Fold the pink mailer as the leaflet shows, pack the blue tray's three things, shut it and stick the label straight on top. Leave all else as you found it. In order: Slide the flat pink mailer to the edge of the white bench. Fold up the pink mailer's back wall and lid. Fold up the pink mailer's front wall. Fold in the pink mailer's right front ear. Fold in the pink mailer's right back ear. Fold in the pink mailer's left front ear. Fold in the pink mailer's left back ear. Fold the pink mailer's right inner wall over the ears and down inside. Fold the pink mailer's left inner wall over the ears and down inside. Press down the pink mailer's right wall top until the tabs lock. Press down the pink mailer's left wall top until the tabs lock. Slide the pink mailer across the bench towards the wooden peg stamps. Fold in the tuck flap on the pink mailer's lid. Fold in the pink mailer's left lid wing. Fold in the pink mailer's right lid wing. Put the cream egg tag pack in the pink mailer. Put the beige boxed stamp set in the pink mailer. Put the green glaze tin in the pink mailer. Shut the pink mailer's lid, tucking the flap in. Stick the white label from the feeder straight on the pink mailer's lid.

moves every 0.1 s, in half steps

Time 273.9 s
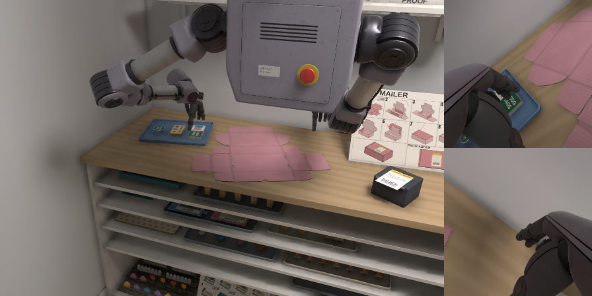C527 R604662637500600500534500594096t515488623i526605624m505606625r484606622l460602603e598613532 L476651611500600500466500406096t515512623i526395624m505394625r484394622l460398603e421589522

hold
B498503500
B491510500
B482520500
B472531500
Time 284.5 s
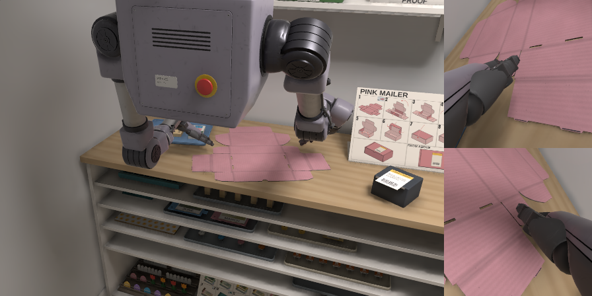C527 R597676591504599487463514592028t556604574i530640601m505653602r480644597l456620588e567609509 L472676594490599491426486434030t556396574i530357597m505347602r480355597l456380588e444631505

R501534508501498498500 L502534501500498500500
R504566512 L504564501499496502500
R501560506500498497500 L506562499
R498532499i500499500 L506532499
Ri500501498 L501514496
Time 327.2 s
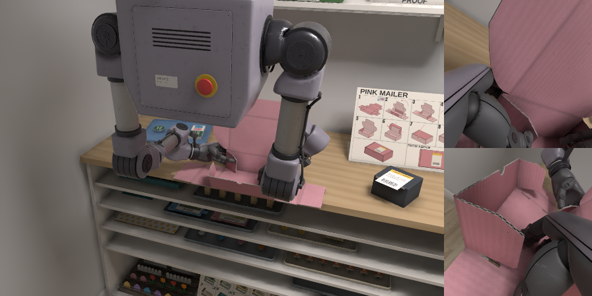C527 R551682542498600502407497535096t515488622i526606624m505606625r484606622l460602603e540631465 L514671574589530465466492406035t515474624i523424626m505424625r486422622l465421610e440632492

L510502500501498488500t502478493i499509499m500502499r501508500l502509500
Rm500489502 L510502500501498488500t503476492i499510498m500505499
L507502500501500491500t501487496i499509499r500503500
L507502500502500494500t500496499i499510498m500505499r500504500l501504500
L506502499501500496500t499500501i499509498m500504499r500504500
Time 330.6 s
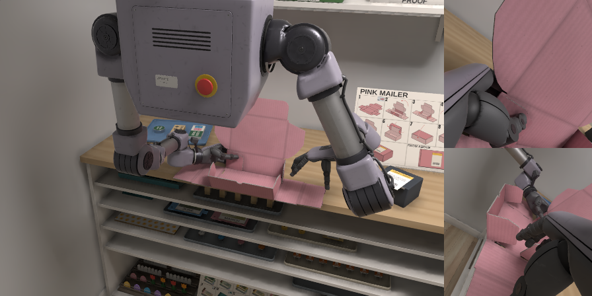C527 R576665522483598510415480549096t515488623i526606624m505606626r484606622l460602603e585617431 L517672576593520469469500405002t518451619i522433625m505436624r488439621l469438610e439632496

R536556393507554507500 Lt501474484
R526560391505560506500
R517558389502560504500
R506556391498558499500
R498548396495556497500
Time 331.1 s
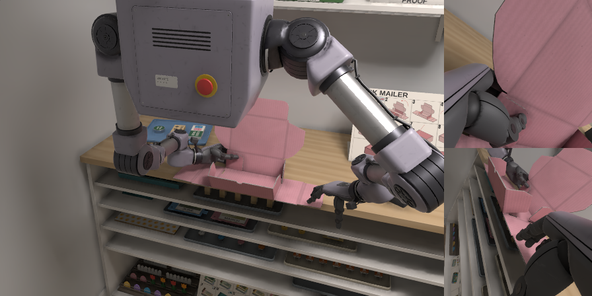C527 R582680496487597520449476583096t515488623i526606624m505606626r484606622l460602603e593592401 L517672576593520469469500405002t518451619i522433625m505436624r488439621l469438610e439632496

R495530431497536498500
R498510469500514497500
R501502496
hold
hold
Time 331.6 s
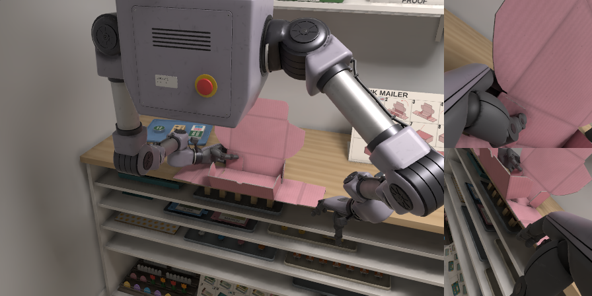C527 R582683487492597521463478590096t515488623i526606624m505606626r484606622l460602603e588589395 L517672576593520469469500405002t518451619i522433625m505436624r488438622l469438610e440632496

Lt500474484r500504499
hold
R502500497
R502498497
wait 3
Rt503502501i500502499
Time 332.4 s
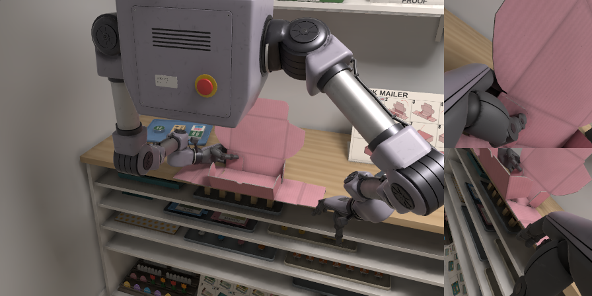C527 R582683487492597521463478590096t515488623i526606624m505606626r484606622l460602603e589589395 L517672576593520469469500405002t517451619i522433625m505435624r488438622l469438610e440632496

Rt530521502i501509496m500507499r500502500l500501500
Rt555551491i503526485m500520495r499512496l499504497
Rt555578471i504533477m500534487r498522490l498511492
Rt521589454i503529477m500533484r497528484l496517486 Lt499475484i498527489
Rt490568460i502517483m500525483r497525482l496519482
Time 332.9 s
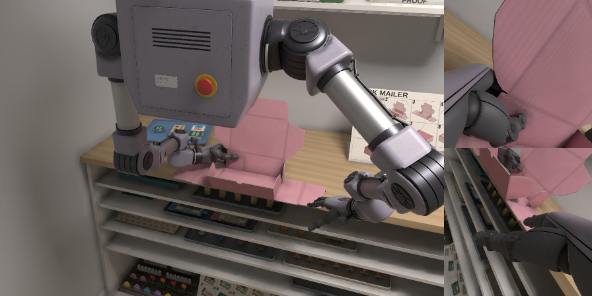C527 R582683487492597521463478590059t581564598i529635606m505639614r482628612l459609598e589589395 L517672576593520469469500405002t517451619i522433625m505435624r488438622l469438610e440632496

Ri501507492m500513489l497512488
Ri500503496m500507493r499507492
Rt492505497i500501499r500503496l499504495
R494520491500506500500t494504498i500501499l499503497
R483562478503516502500i500501498
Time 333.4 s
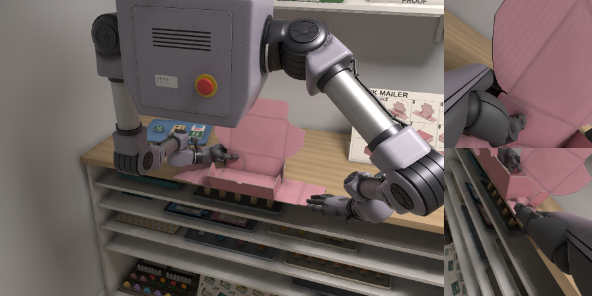C527 R582684487492597521464478591030t558602574i530641600m505653602r480644598l456620588e587590394 L517672576593520469469500405002t517451619i522433625m505436624r488438622l469438610e439632496

R476590475505520503500i500501498l500502497
R481588492506518502500i500502497l500502497
R495564524506510502500l500501499
R511532557
R520490565498500499500
